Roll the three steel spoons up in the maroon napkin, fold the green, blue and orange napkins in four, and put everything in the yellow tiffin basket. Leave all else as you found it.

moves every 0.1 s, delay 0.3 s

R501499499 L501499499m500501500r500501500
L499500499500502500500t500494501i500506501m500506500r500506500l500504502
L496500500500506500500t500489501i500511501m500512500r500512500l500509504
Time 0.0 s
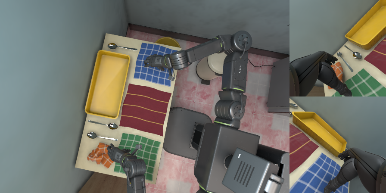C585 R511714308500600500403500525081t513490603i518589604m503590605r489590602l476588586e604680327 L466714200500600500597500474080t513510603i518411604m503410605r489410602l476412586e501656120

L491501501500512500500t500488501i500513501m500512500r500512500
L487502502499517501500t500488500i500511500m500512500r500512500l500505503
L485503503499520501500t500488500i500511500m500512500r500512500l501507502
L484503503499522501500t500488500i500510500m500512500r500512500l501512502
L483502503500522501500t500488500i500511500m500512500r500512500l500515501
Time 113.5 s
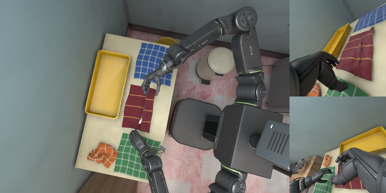C585 R504679270488515402411543517040t512513605i518565605m503566605r489566602l477568592e597661343 L490728214491599511564514424057t512496604i518426606m504427605r490426602l477426592e534667124

R475489548405531441500
R478509551404530439500
R484528550406530439500
R490542543410530439500e503510503
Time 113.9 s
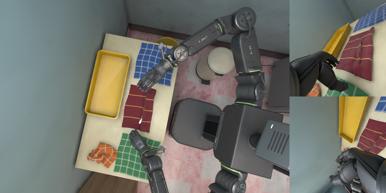C585 R495664279441447439452584473040t512513605i518565605m503566605r489566602l477568592e599665344 L490728214491599511564514424057t512496604i518426606m504427605r490426602l477426592e534667124

R495553534418530441500e498508501
R499557523429529443500e493503499
R502557513442527446500e486499496
R505553504455523449500
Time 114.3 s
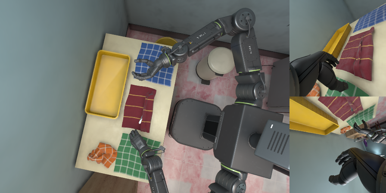C585 R487673298403480514479541411040t512513605i518565605m503566605r489566602l477568592e601669346 L490728214491599511564514424057t512496604i518426606m504427605r490426602l477426592e534667124

R506547496467518453500
R507538489476512456500
R508529484482507460500e470489486
R510520480486502465500e472487485
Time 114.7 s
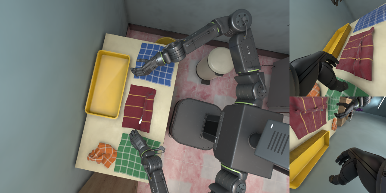C585 R488694304421553532461497408040t512513605i518565605m503566605r489566602l477568592e598669345 L490728214491599511564514424057t512496604i518426606m504427605r490426602l477426592e534667124

R511512478489499470500e473486484
R511506477490497475500e477487485
R510501478491496479500e479490486
R508499481492496484500e484493489
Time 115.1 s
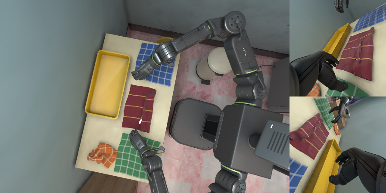C585 R491705299455586522453498412040t512513605i518565605m503566605r489566602l477568592e589666341 L490729214491599511564514424057t512496604i518426606m504427605r490426602l477426592e534667124

R507498485494496488500e487495491
R505498490496497492500e491498494
R504498494e494498496
R502498497499499498500
